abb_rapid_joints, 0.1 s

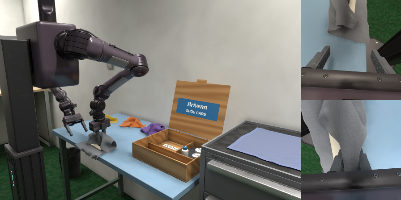R joints 74 10 -126 106 -56 -28 -87, 275 -30 40, 5 0 -100, 100 0 5, 26. L joints 43 73 -109 109 -13 16 19, 239 164 49, 0 -74 -67, -100 0 0, 90. Torso joints 861. Base. Camera -363 -1035 523, 71 68 -21, 69 -72 0
T_ROB_R: MoveAbsJ [74.3,10.5,-125.7,106.0,-56.4,-28.2,-87.1], vmax, fine, tool0;
T_ROB_R: g_MoveTo 25.9;
T_ROB_L: MoveAbsJ [43.2,72.9,-108.6,109.3,-13.2,15.7,19.2], vmax, fine, tool0;
T_ROB_L: g_MoveTo 89.8;
Set_torso [860.6];
Set_base [0.0,0.0,0.0];

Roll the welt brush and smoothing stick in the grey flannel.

T_ROB_R: MoveAbsJ [75.7,12.3,-123.0,106.4,-58.2,-19.8,-88.5], vmax, fine, tool0;
T_ROB_R: g_MoveTo 16.1;
Set_base [-0.1,0.0,0.0];
